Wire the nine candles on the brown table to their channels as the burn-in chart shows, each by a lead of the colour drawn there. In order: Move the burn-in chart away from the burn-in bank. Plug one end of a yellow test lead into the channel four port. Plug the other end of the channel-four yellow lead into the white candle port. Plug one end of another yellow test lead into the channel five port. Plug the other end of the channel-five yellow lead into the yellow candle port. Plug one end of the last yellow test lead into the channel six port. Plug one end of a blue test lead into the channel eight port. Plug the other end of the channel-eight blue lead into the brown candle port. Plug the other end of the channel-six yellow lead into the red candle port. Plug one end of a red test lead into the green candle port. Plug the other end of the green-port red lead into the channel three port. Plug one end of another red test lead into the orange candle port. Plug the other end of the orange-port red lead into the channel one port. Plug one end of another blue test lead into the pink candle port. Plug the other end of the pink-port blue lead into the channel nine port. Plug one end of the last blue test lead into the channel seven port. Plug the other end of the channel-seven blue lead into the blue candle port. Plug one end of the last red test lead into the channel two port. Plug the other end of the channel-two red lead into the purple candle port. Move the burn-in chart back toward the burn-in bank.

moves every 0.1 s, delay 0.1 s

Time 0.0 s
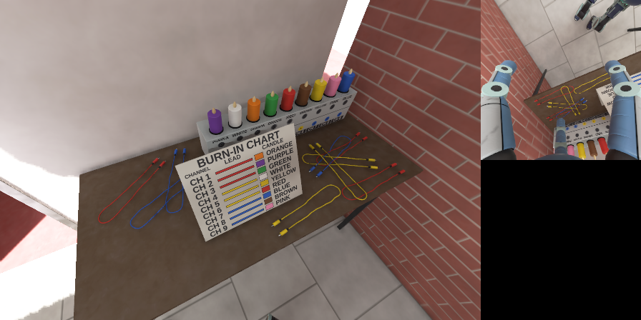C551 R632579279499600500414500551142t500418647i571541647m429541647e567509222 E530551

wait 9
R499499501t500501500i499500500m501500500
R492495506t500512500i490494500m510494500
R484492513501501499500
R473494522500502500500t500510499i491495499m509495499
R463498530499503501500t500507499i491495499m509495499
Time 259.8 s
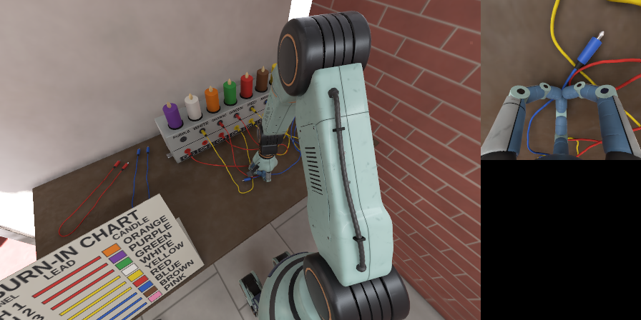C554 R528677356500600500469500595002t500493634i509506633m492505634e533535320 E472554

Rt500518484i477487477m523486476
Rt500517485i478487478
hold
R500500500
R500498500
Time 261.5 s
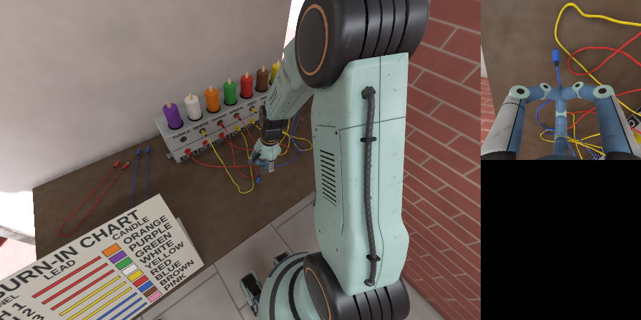C554 R528659356500600500469500595000t500494633i508504632m493504633e536524308 E472554

hold
hold
R504494496500498500500
R511491492500496500500
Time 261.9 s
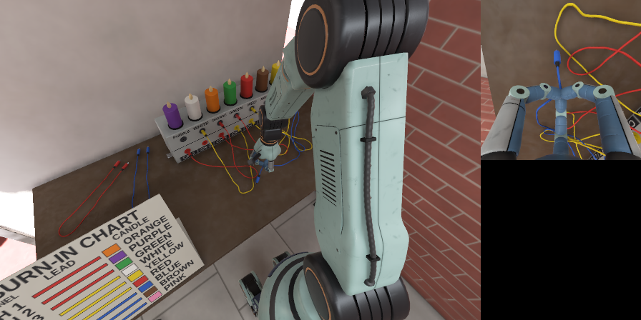C554 R529659355500600500469500595000t500494633i508504632m493504633e536524308 E472554

R520497485500493500500
R527508479500490500500
R530519476500488500500
R530527477500489499500
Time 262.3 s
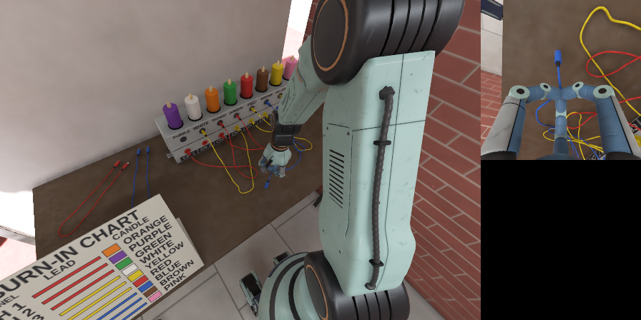C554 R538659348500600500457500590000t500494633i507504632m493504633e539521305 E472554

R523531482500492499500
R516531487500494499500
R509526493
R504519497500499500500
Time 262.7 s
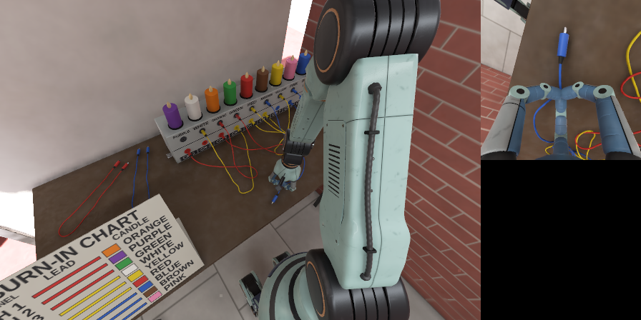C554 R546671341500600500448500585000t500494633i507504632m493504633e543526313 E472554

R501510499
hold
hold
Rm522487477
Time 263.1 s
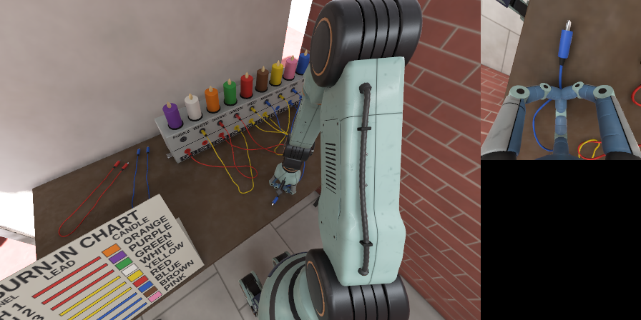C554 R547676341500600500447500585000t500494633i507504632m493504633e543530317 E472554

R500501500t500510489i485491485m516491484
Rt500497497i498499495m502499495
Rt500488501i508505500m491505499
R500499500t500487500i510507501m489507500
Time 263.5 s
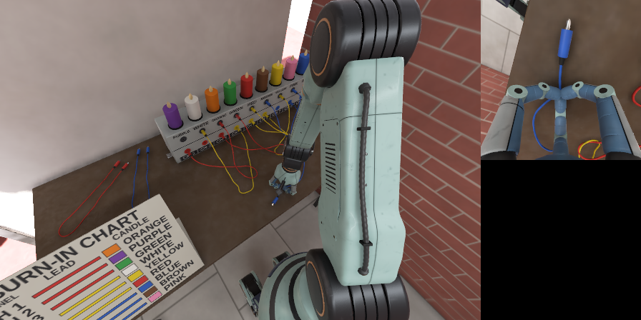C554 R547676341500600500447500585001t500491631i508504631m492504631e543530317 E472554

R500496500t500490501
R500490500t500497500m495503501
R500483500i501501500m499501501
R500475500
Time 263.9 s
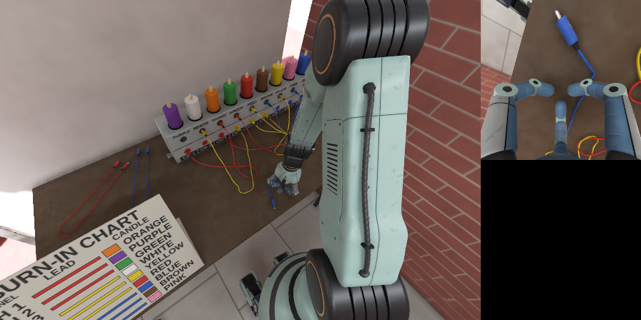C554 R547673341500600500447500585024t500480633i517510633m482510632e543528315 E472554

R500471499
R500481499
hold
hold
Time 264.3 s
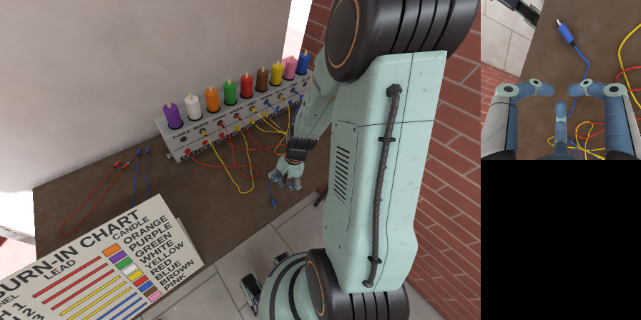C554 R547664341500600500447500585024t500480633i517510632m483510633e544521307 E472554

hold
R501494497499496501500
R502489493497491503500
R503489490495486505500
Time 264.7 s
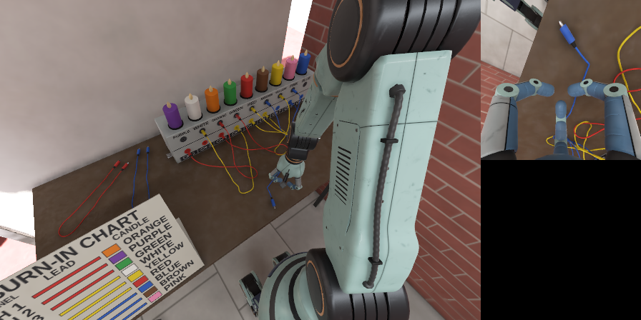C554 R548662340499600499443500582024t500480633i517510632m483510633e544521306 E472554

R503492490493481506500
R502494491492478506500
R500495492491476507500
R498497494491475507500
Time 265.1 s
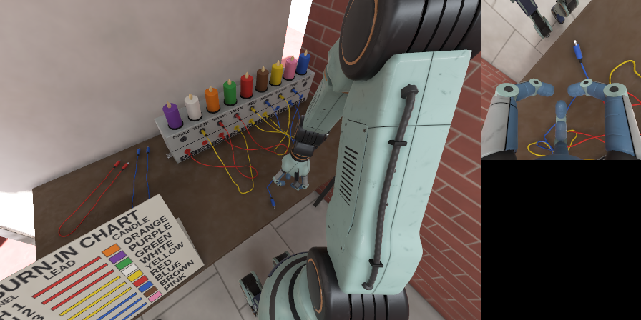C554 R548659335492599487422502562024t500480633i517510632m483510633e546519304 E472554

R498498496491475507500
R496499497491475508500
R494499499491475508500
R493499501491476507500
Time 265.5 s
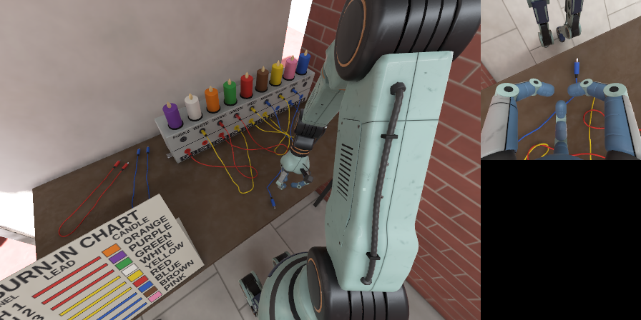C554 R547658333488595470404497529024t500480633i517510632m483510633e547522308 E472554

R492500502491476507500
R490501504492475508500
R489501505492476508500
R487502507491476507500
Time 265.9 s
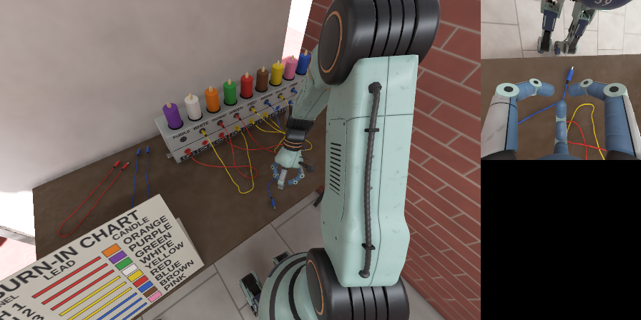C554 R543657334492589455401487493024t500480633i517510632m483510633e545527314 E472554

R486503508491476507500
R486504508492478507500
R487505508494481506500
R489508505495486504500
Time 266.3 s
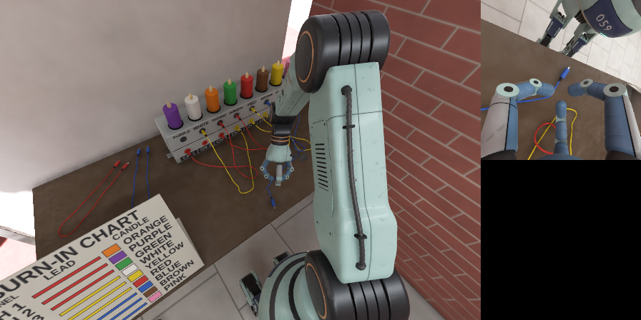C554 R538658337501582443411475463024t500480633i517510632m483510633e540535322 E472554

R492509502497491503500
R496506500
hold
R500501499500500500500
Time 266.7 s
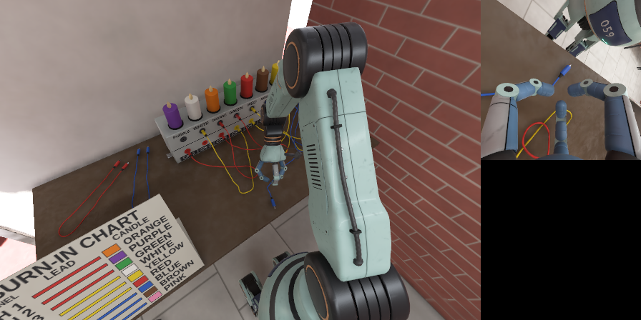C554 R535661338505580440417470454024t500480633i517510632m483510633e537540325 E472554

hold
hold
R500505495500499500500
R499511490500497500500
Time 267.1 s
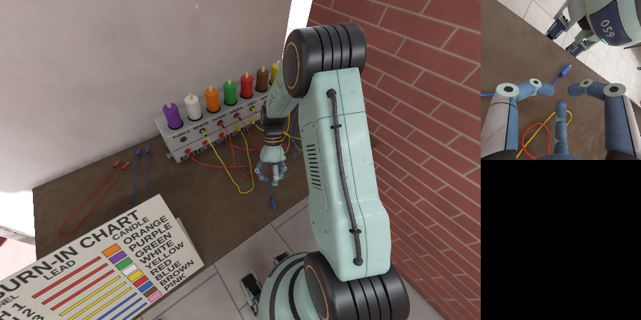C554 R535661337505580440417470454024t500480633i517510632m483510633e536540325 E472554

R499515486500496500500
R499517484500495500500
R500518484500495500500
R500518484500495500500
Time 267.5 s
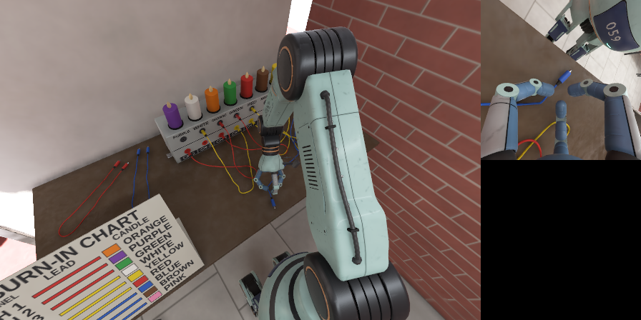C554 R535668331509580440420470448024t500480633i517510632m483510633e534542326 E472554

R500516486500495500500
R500513489
R501509493501499500500
R501507495
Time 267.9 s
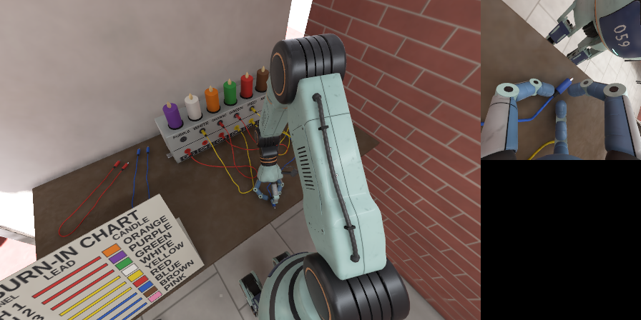C554 R535674325512580441423470444024t500481632i517510632m483510633e532545328 E472554

hold
hold
Rt500504501i496497500m503497500
hold
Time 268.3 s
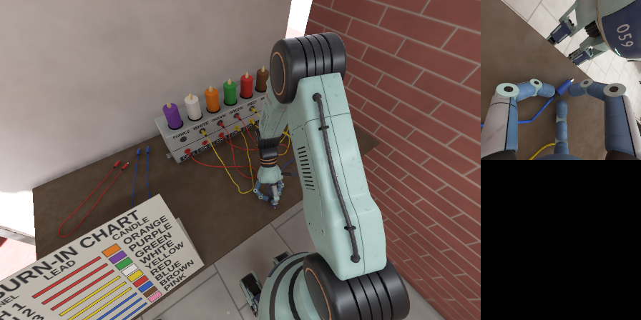C554 R535675325512581442423471443023t500481632i517510632m484511632e532544328 E472554

Rt500504501i496497500m503497500
Rt500504501i496498500m503497500
Ri496498500m503497500
Rt500504500i496498500m503497500
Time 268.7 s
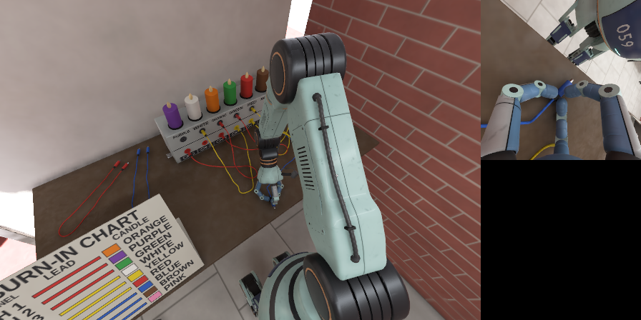C554 R535675325512581442423471443011t500487632i512507632m488508632e532544328 E472554

Rt500499500i500499500m503497500
Rt500502498i496497497m503497497
Rt500503498i495497497
R501501499m503497497
R500497499i497499499
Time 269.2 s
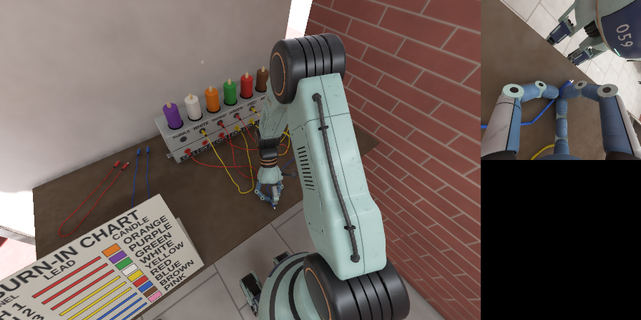C554 R535675325512580442423471444009t500487632i511506631m490507632e532545328 E472554

R500492499
R500488499t500503499m504497498
R501485500t500504498i497498498
R500483500i496498498m504496497
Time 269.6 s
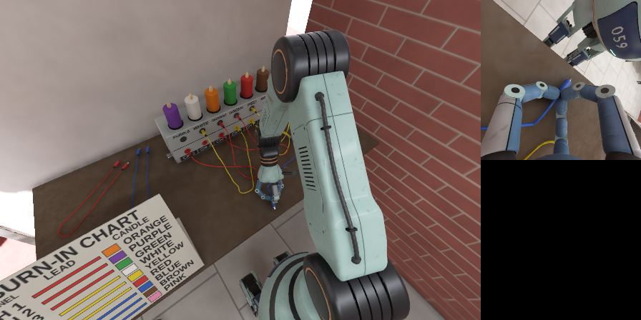C554 R535672324512580441423470444005t500489632i508505630m491506631e532542326 E472554

R500483500t500505497i495497497m505496496
R500484500t500505497i496498498m506495495
R500490500t500506497i496498498m507495495
R500497500i495497497m508494494
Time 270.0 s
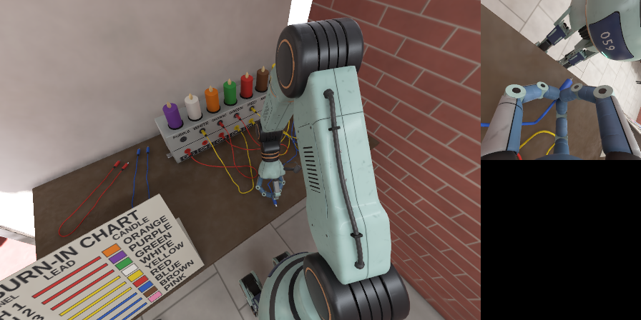C554 R535665325512580442423470444002t500490632i505503629m491506632e533537322 E472554

Rt500507496m509493494
Rt500508495i494496496m510493493
Ri493496495m511492492
Rt500509494i492495494m511492491
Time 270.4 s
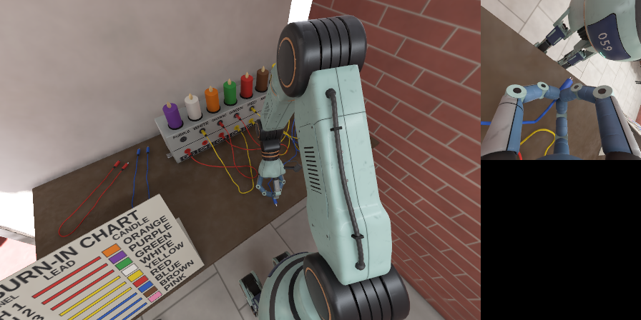C554 R535664325512580441423470444001t500490632i505503630m492506632e533537322 E472554

R500492500t500510493i491495493m512491489
R500480501
R502466502t500511492i490494492m514491488
R503454504500502500500
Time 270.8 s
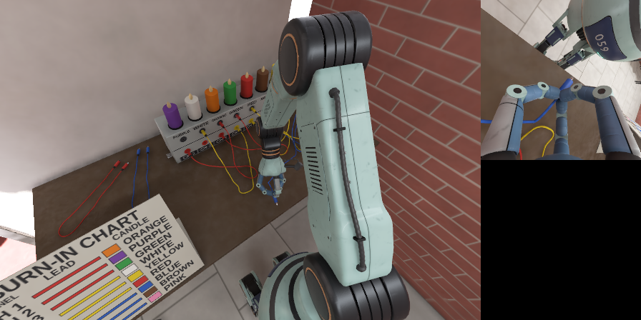C554 R535660325512580441423470444001t500491632i505503630m492506633e534534319 E472554

R505446509500505501500t500512492i489493491m515490487
R508443514501508502500t500512491i488493490m516489486
R513445522503513503500t500513490i487492489m516489485
R517449530504518503500t500514490m517488484
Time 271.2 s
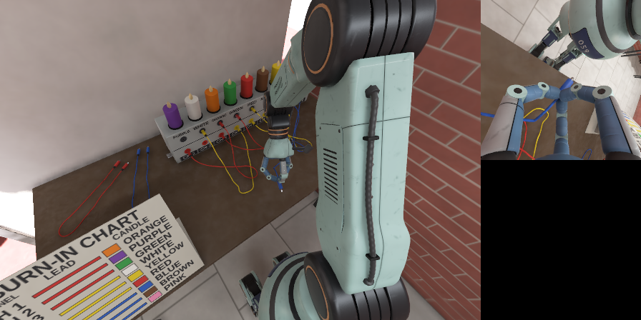C554 R537638329507581442420470449001t500491633i505503630m492506633e539522307 E472554

R521458537504522504500t500514489i486491488m518488483
R523467541505525505500t500515488i485491487
R525477543505527505500i485491486m519487481
R525484543506527506500
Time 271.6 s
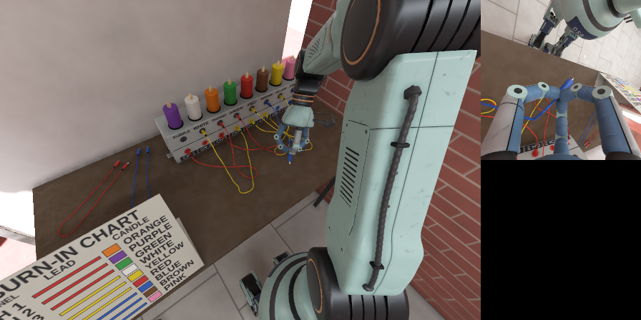C554 R545619344484585450409468473001t500491633i505503630m492506633e547519303 E472554

R525490544506527506500t500516487i484490485m520487480
R525494544506527505500t500517486i483490484m521486479
R525498544507527505500
R524501543507527505500i482489483m522486478
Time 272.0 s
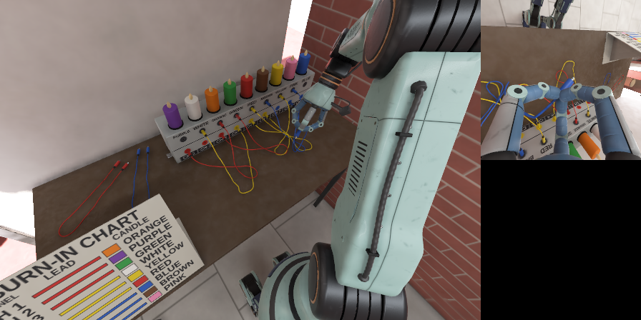C554 R555614363461586468408461508001t500491633i504503630m492506633e557522308 E472554

R523504543507527505500
R523506543507527505500
R523508544507527505500
R523510544507527506500
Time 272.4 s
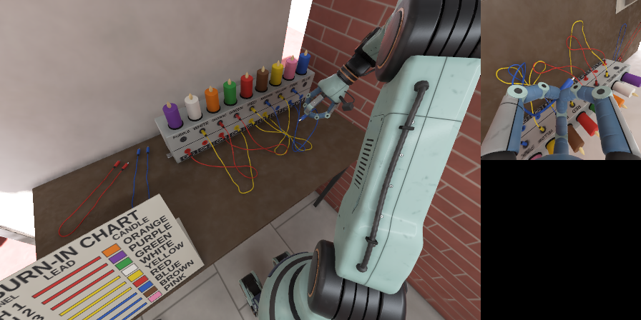C554 R564615382447585495421453538000t500491633i504503630m492506634e566527313 E472554

R523511544507528506500
R523513544508528505500
R522515545508528504500
R522517545507527505500
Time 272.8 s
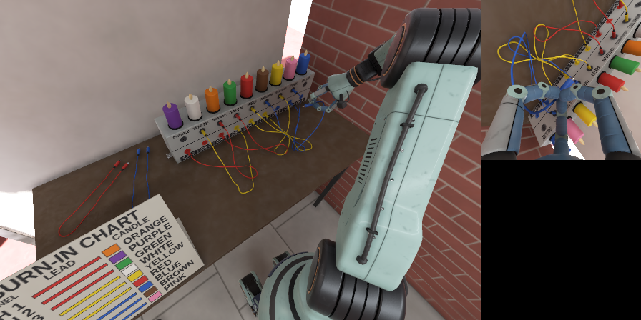C554 R573619400444580521442444559000t500491633i504503630m492506634e572533317 E472554

R522519546507527505500
R521522546507528505500
R520524546507528505500
R519526547508528505500
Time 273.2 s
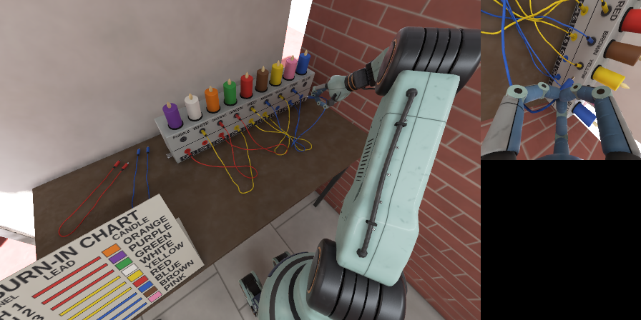C554 R584627423454572552476434571000t500491633i504503630m492506634e576541323 E472554

R518530547507527504500
R517534547507527504500
R514538546507525504500
R511543544506522504500
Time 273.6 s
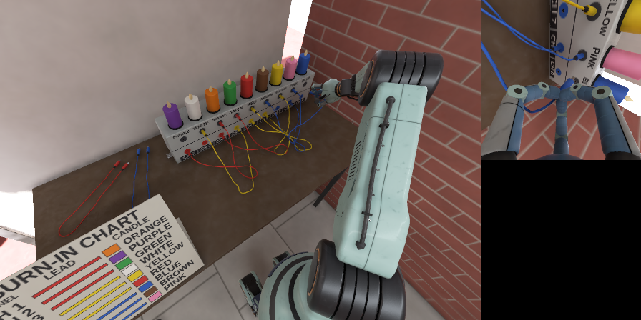C554 R592639444474563573509426567000t500491633i504503630m492506634e577554331 E472554

R506545538504517503500
R501543530503511501500
R498536521502506500500
R497527513
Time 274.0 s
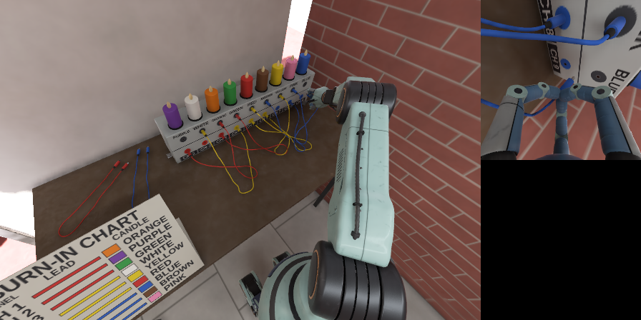C554 R596657460490558581527424559000t500491633i504503630m492506634e576575340 E472554

R497516507
R498507503t500516488i484491486m520487481
Rt500514490i487492490m517489485
Ri487492489
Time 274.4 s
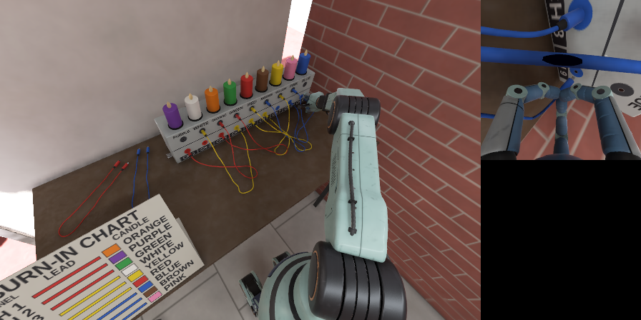C554 R595665464492558581528423558000t500491633i504503630m492506634e575584342 E472554

Rm517489484
R498501501
R496501504498502498500
R495500505497503498500
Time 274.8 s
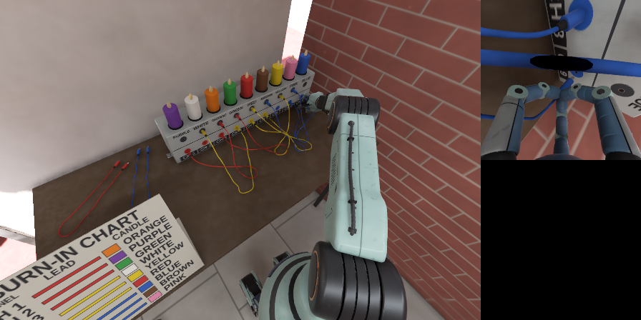C554 R595665464492558581528423557000t500491634i504503631m492506634e575584342 E472554

R496499504
R498500503
R498500502
R498500503
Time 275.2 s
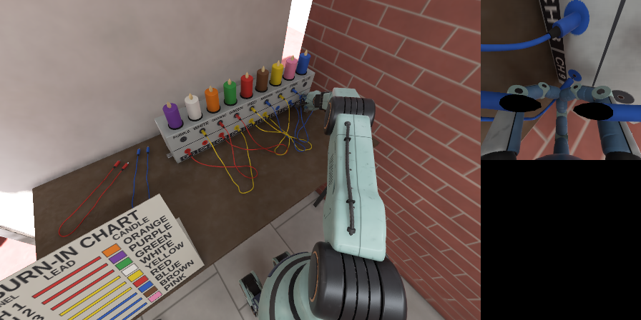C554 R594665466495560580528424559000t500491634i504503631m492506634e573585343 E472554

R497499504
R496500505
R495500506t500515488i486491487m518488482
R494500507t500516487i484490485m520487480
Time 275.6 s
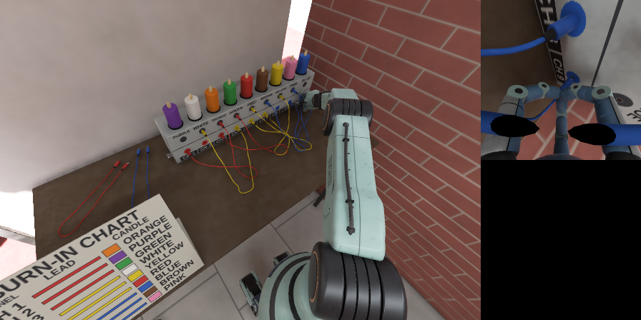C554 R593665467495560580528424559000t500491634i504503631m492506634e573587344 E472554

R493500508t500518485i482489483m522486477
R493500508i482489482m523485476
hold
R496500504
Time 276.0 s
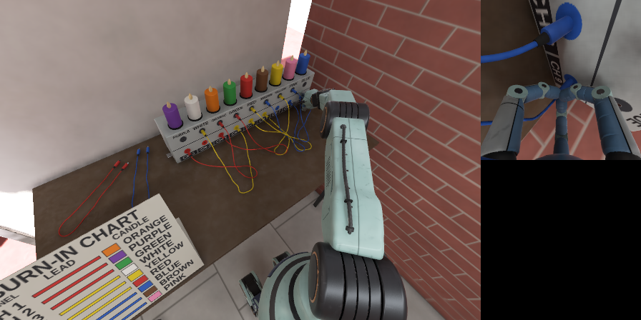C554 R592665469496560580529424559000t500491634i504503630m492506634e572589344 E472554

R498500501
R499500499
R500501498
R501500498
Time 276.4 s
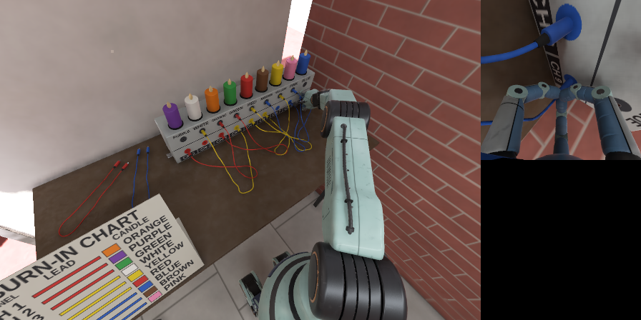C554 R592665468495560580529424559000t500491634i504503630m492506634e572588344 E472554

Ri483490483m522486478
Ri482489483m522486477
Ri481489482m523485476
Rt500519484
